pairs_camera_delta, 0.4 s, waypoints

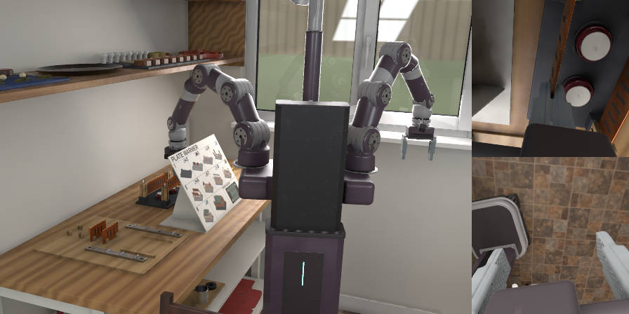R 711 -2 1933, -2 97 26, 100 4 -8, 94. L -245 79 2058, -2 97 26, -93 -11 36, 2. Base. Camera 717, 2 -97 -26

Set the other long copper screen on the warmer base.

R: position x=+0 y=+0 z=+0 | L: position x=+0 y=+10 z=+3 rotation rx=-0.2 ry=+0.0 rz=+0.3 grip=-2
